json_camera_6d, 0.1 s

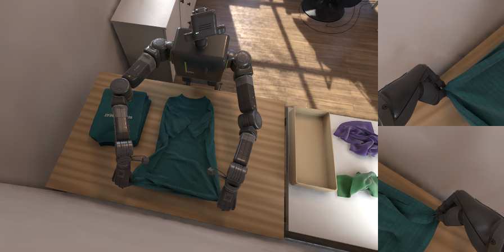R -295 278 963, -1 45 89, -27 86 -43, 0, tips 15 42 125, 22 52 126, 2 49 125, -13 47 121, -28 49 109. L 149 361 921, -1 44 90, 29 -86 42, 0, tips 14 -35 124, 22 -48 125, 2 -46 125, -13 -47 121, -28 -49 109. Base. Camera 1070, -1 -40 -92
{"right": {"position": [-0.295, 0.278, 0.963], "rotation": [0.964, 0.241, -0.114, -0.267, 0.861, -0.433], "gripper": 0.000, "thumb": [0.015, 0.042, 0.125], "index": [0.022, 0.052, 0.126], "middle": [0.002, 0.049, 0.125], "ring": [-0.013, 0.047, 0.121], "little": [-0.028, 0.049, 0.109]}, "left": {"position": [0.149, 0.361, 0.921], "rotation": [-0.956, -0.265, 0.124, 0.292, -0.858, 0.422], "gripper": 0.000, "thumb": [0.014, -0.035, 0.124], "index": [0.022, -0.048, 0.125], "middle": [0.002, -0.046, 0.125], "ring": [-0.013, -0.047, 0.121], "little": [-0.028, -0.049, 0.109]}, "base": [0.000, 0.000, 0.000]}

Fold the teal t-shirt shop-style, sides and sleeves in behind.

{"right": {"position": [-0.295, 0.281, 0.967], "rotation": [0.964, 0.241, -0.115, -0.267, 0.863, -0.429], "gripper": 0.000, "thumb": [0.020, 0.079, 0.104], "index": [0.018, 0.028, 0.115], "middle": [0.005, 0.040, 0.120], "ring": [-0.013, 0.047, 0.122], "little": [-0.028, 0.050, 0.109]}, "left": {"position": [0.148, 0.363, 0.926], "rotation": [-0.956, -0.265, 0.124, 0.292, -0.858, 0.421], "gripper": 0.000, "thumb": [0.020, -0.069, 0.107], "index": [0.018, -0.028, 0.114], "middle": [0.005, -0.038, 0.120], "ring": [-0.013, -0.047, 0.121], "little": [-0.028, -0.050, 0.109]}, "base": [0.000, 0.000, 0.000]}
